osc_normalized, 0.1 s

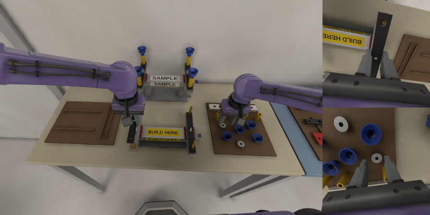R 461 -301 907, 0 0 -100, 9 100 0, 38. L 429 82 992, 0 0 -100, 9 100 0, 23. Base. Camera 125 -4 1463, 61 -3 -79, -5 -100 0

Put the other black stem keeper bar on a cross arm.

[0.000, 0.000, 0.000, 0.000, 0.000, 0.000, 0.20, 0.000, 0.000, -0.010, 0.000, 0.000, 0.000, 1.00, 0.000, 0.000, 0.000]
